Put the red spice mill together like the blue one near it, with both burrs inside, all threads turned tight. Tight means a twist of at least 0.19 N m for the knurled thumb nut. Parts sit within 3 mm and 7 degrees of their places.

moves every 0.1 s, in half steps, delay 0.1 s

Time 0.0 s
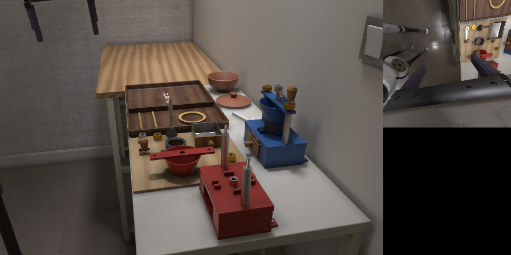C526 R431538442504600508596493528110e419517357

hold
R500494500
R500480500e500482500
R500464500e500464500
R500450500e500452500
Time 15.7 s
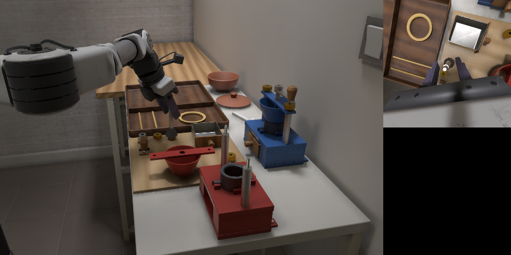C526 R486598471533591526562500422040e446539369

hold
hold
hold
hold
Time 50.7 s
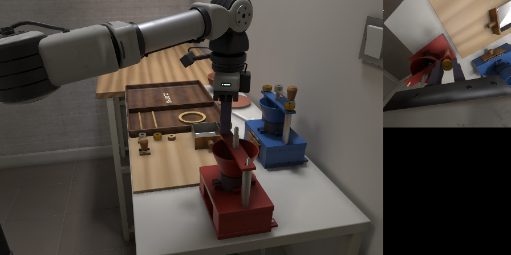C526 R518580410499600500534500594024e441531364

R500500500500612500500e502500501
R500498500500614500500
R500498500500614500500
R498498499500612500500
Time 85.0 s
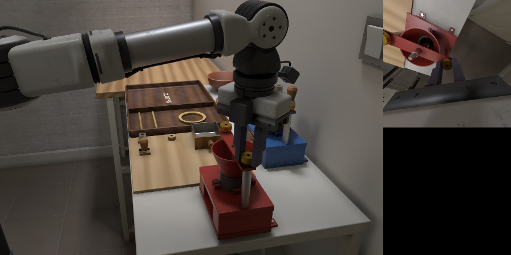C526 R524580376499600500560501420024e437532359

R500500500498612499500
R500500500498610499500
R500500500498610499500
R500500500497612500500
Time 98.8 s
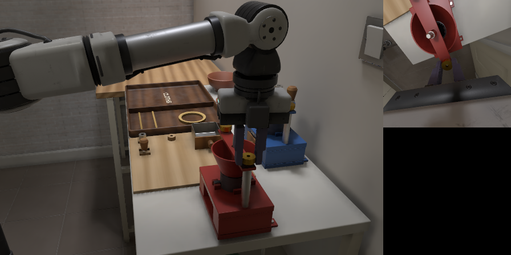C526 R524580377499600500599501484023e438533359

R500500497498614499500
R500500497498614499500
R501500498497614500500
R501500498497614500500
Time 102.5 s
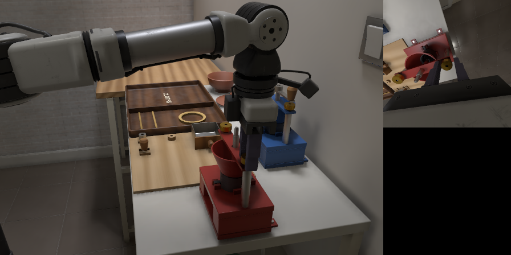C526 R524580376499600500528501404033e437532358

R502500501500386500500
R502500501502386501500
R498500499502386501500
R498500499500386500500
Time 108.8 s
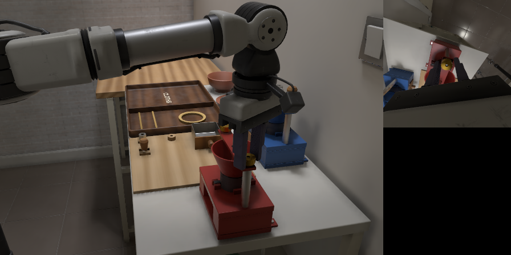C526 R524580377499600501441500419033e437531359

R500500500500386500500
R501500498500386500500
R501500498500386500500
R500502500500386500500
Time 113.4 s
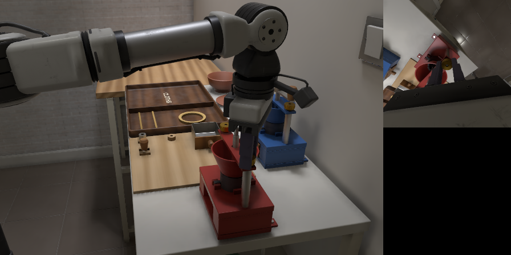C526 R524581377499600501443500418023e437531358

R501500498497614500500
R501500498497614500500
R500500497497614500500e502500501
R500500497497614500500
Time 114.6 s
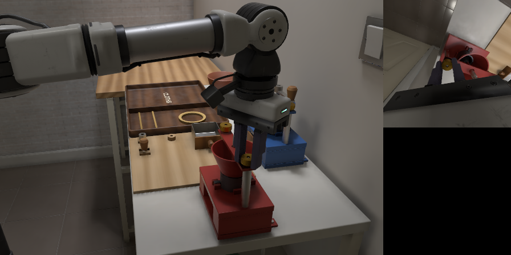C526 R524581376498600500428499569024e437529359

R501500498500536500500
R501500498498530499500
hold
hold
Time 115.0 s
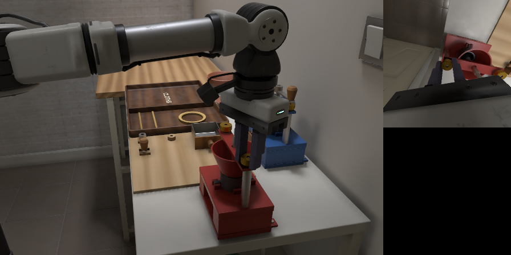C526 R524581376498600500441499581024e437528359

hold
R501500498501500498510
hold
hold
R502500501500500500500
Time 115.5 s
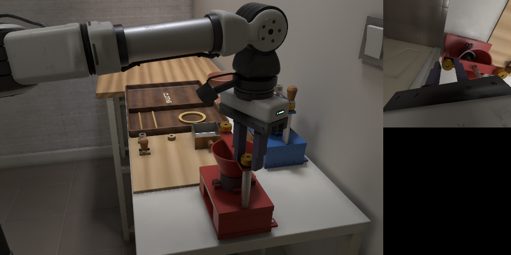C526 R524581376499600500441499581034e437529359

hold
hold
hold
R500482500
R499462502500494500503
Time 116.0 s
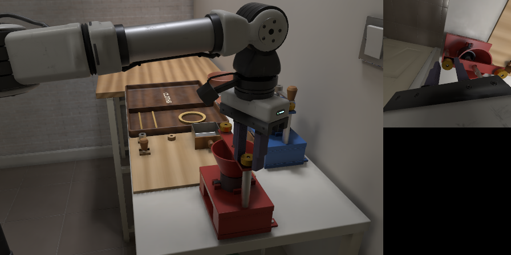C526 R525581376499600500441499581034e437528359

R497444516500476500500
R495442530500452500500
R492452546500428500500
R490470555500412500500
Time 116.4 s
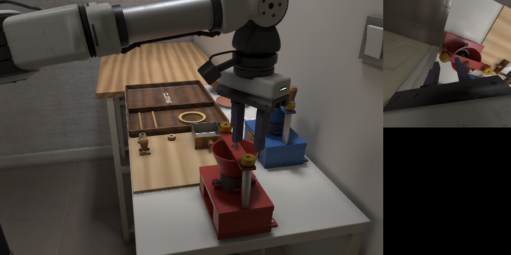C526 R524570380499600500424499565037e437523361

R489486559500406500500
R490496560500404500500
R489502562500404500500
R487504560500402500500
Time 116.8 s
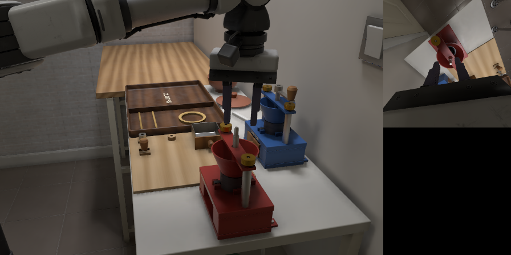C526 R522567393499600500400499503037e438523363

R489508559500404500500
R490512557500408500500
R491516550500418500500
R492518540500432500500
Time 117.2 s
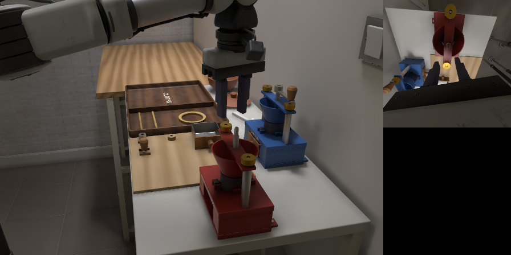C526 R519569405500600500420500440037e440525365

R495522527500452500500
R497526519500472500500
R498520509500486500500
hold
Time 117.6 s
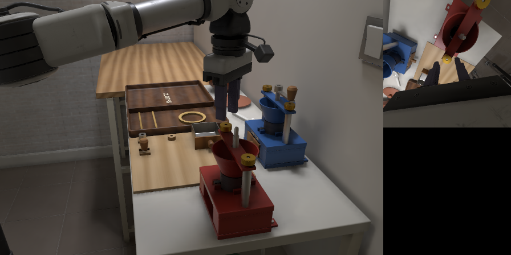C526 R518573410500600500442500419037e441527365

hold
hold
hold
R501514498
R500526497502502501500
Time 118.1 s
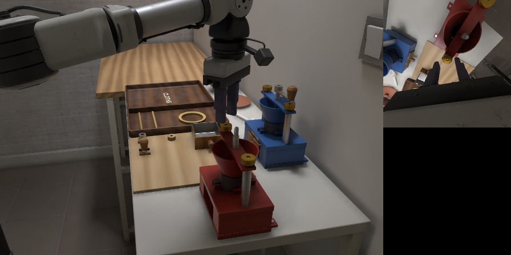C526 R518574410500600500443500418037e441528365

R498534499
R500530500e500520494
R500518500e503518497
Re500510497
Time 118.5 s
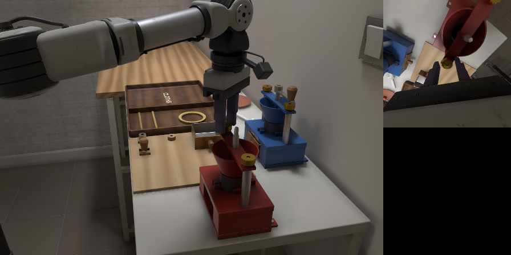C526 R518580410499600500442500418037e441531364

hold
R500500500500500500463
R500500500
hold
hold
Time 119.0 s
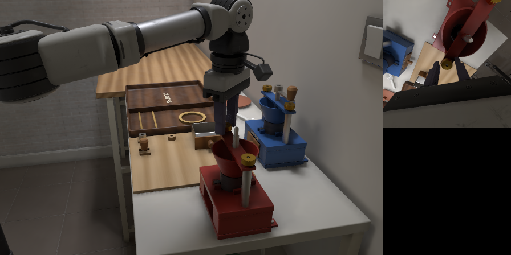C526 R518580410500600500442500418028e441532364

hold
hold
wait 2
R500500500500546500500
R500500500500592500500
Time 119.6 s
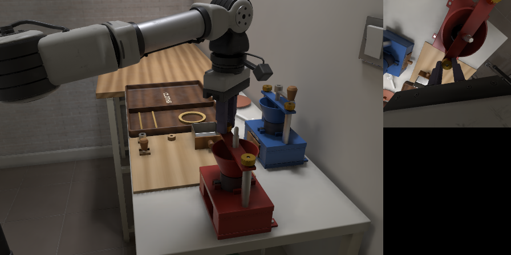C526 R518580410500600500441500420024e441531364

R501500498500616500500
R501500498500618500500
R500500500500618500500
R500500500501612498510
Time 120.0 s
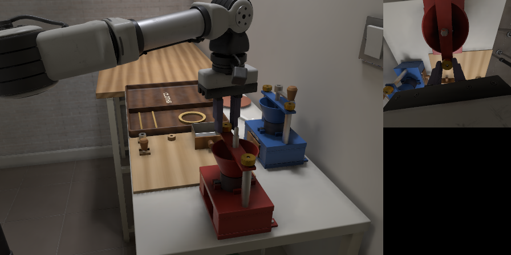C526 R518580410500600500401500486025e441529364

R500500500501572498509
R500500500500532500500
hold
hold
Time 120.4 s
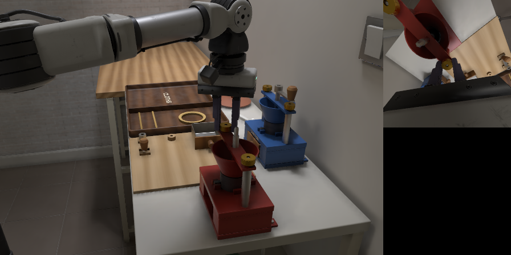C526 R518580410500600500404500529035e441528364

hold
hold
hold
R499480502500498500500
R491464508501492498497
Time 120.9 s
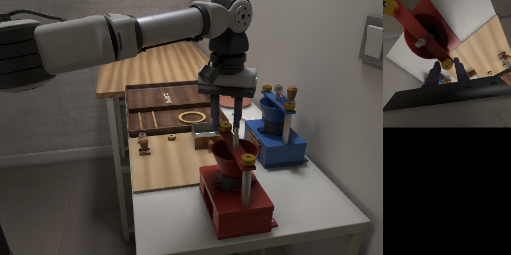C526 R518579410500600500404500528033e440528364

R472470526501472496500
R452492546501452490500
R442512558499440489500
R439526561498438487500
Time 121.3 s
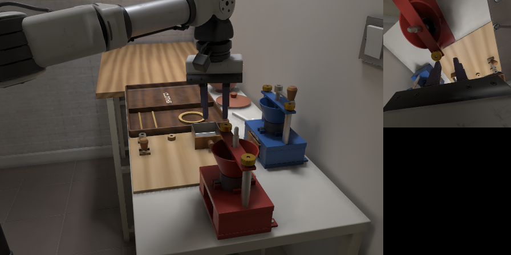C526 R509576418506600501400506500030e437526360

R439532561498438487500
R439532561496440486500e492518485
R439530561495440488500e495522488
R439532561492440488500e500516494
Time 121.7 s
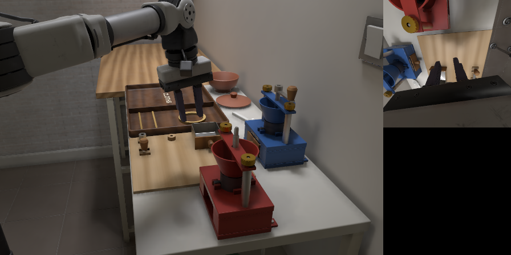C526 R497582430515599503411515457030e435529356

R439532558492440488500
R439532561491440487500
R439530561489440485500
R439530561488440487500
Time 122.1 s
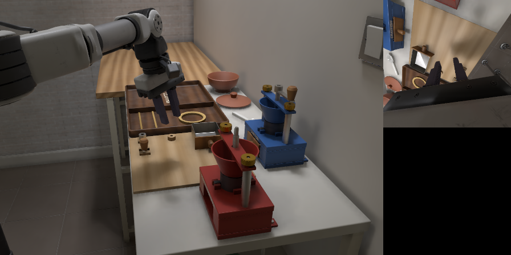C526 R484589443524597504439518423030e436531357

R439532558488442487500
R438532560486442485500
R439530561483442486500
R439532561482442484500
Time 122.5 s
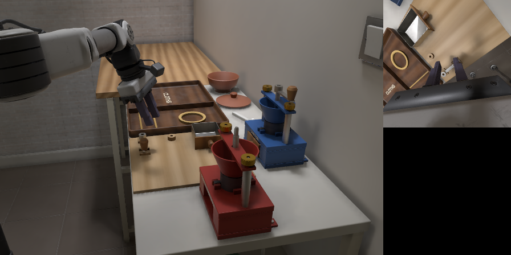C526 R471595455532595506479513403030e440530363

R443538559482444484500
R450542555483448486500
R469542542487462491500
R489536525491478495500
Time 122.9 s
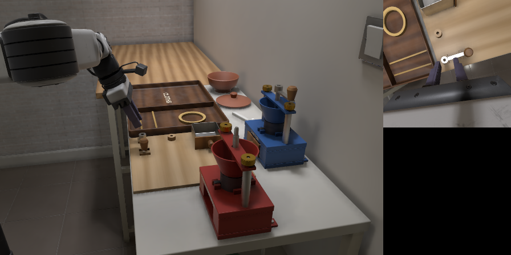C526 R461604466538592507515501401030e447530374

R499522510
R500508503
hold
hold
hold
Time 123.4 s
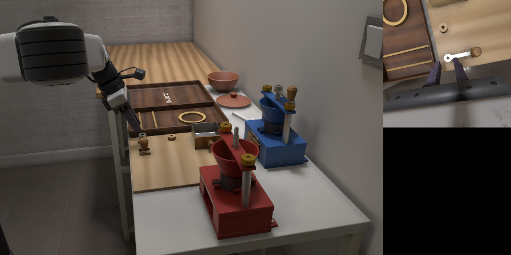C526 R461607468539592507518500402030e449531376

R507514498
R513528498501498498500
R515536497
R516532500
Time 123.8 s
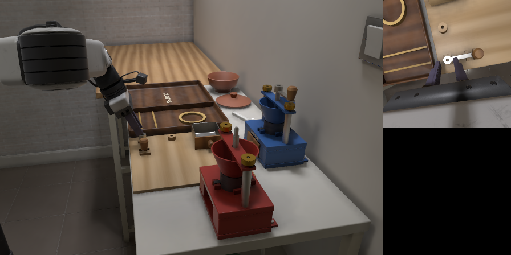C526 R463611467539592508519500402030e449534376

R509518502
hold
R500500500
R500500500500500500470
hold
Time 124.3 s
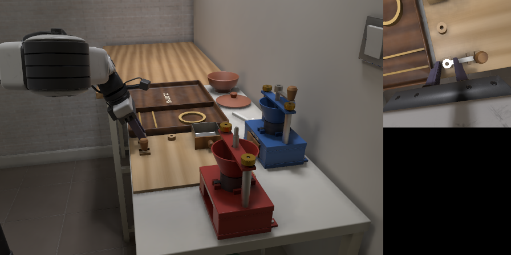C526 R464614467539592508519500402030e449535376

hold
hold
hold
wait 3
R501478498
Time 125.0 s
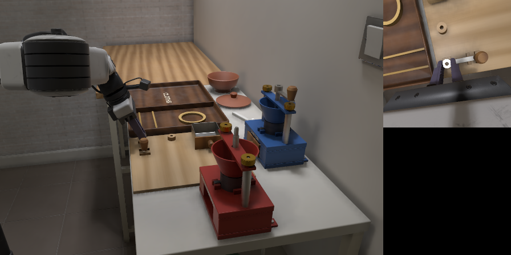C526 R464614467539592508519500402018e449535376

R504454495
R515434479
R531424458
R546426437
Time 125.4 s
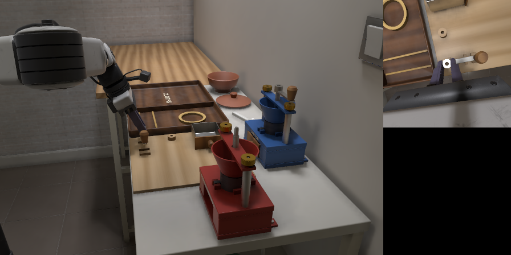C526 R467604465539592508519500402018e445528370

R556436426
R562446419
R563450417
R565452416
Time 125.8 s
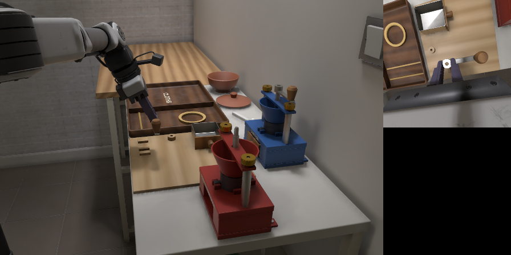C526 R478591449539592508519501402018e433523356

R563454417
R565454416
R565454416
R563454415
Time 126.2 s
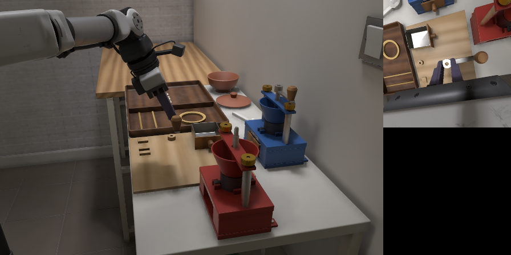C526 R492581432539592508519501402018e424522348

R562452416
R563452417
R563452417500500500500
R563454417
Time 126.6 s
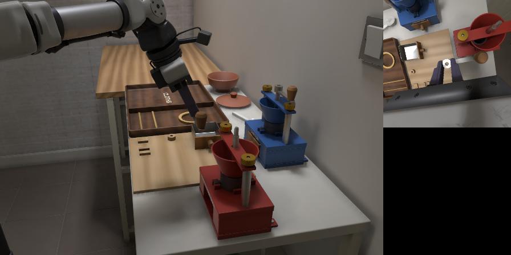C526 R505571415539592509520501402018e419522345

R563456417
R562464419
R557480425
R537504450
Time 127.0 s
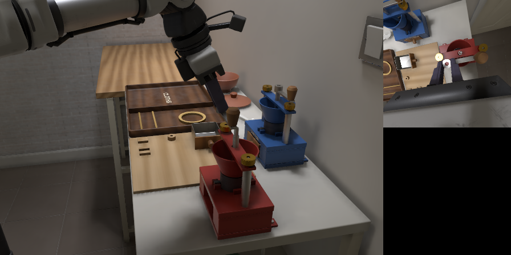C526 R518563398539592509520501402018e420522345

R517522478
R505522494
hold
R500504500
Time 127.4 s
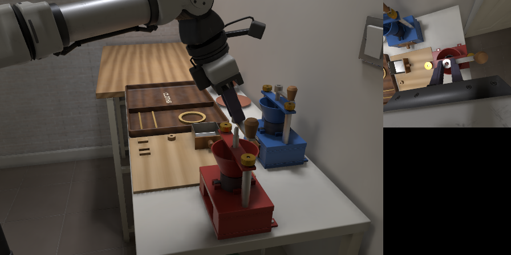C526 R522566393539592509520501402018e421525345

hold
hold
hold
hold
R498508499
